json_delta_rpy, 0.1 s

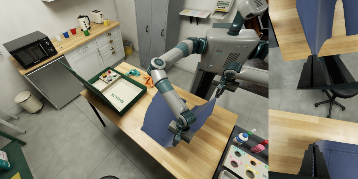R 750 -247 144, 16 -7 -99, -38 -92 0, 4. L 370 -16 237, -15 7 -99, -38 -92 0, 2. Base. Camera 1066 -314 978, -61 -29 -74, -32 94 -11

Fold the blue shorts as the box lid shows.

{"right": {"position": {"x": -3.0, "y": -6.4, "z": 4.7}, "rotation": {"roll": 0.0, "pitch": -0.3, "yaw": 0.0}, "grip": 0.01}, "left": {"position": {"x": -5.0, "y": -12.1, "z": 7.0}, "rotation": {"roll": 0.2, "pitch": 0.4, "yaw": 0.0}, "grip": 0.00}}
